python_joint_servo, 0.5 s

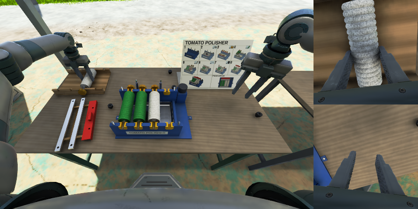R joints 101 68 -90 120 -81 97 -100, 489 -378 188, 0 0 -100, -46 -89 0, 42. L joints 91 39 -108 48 102 -78 9, 758 479 39, 0 0 -100, 4 -100 0, 55. Torso joints 677. Base. Head 0 52. Camera 131 0 567, 61 0 -79, 0 -100 0
right.servo_j([1.768, 1.187, -1.566, 2.100, -1.415, 1.691, -1.737])
right.gripper.move(0.042)
left.servo_j([1.595, 0.686, -1.885, 0.832, 1.787, -1.360, 0.160])
left.gripper.move(0.055)
torso.move(0.677)
base.move(0.000, 0.000, 0.000)
head.move(0.001, 0.909)

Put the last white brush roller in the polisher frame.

right.servo_j([1.768, 1.190, -1.566, 2.103, -1.415, 1.691, -1.736])
left.servo_j([1.684, 0.711, -1.896, 0.902, 1.793, -1.419, 0.173])
left.gripper.move(0.045)
head.move(0.003, 0.909)
